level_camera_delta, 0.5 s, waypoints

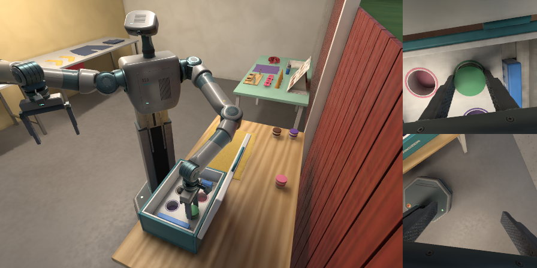R -581 518 729, 0 100 0, -89 0 -45, 128. L -51 898 645, 1 100 0, -41 0 -91, 58. Base. Camera 974, -1 58 82, 100 1 0

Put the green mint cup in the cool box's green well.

R500500500500500500500 L500500499501500501515 B500500500
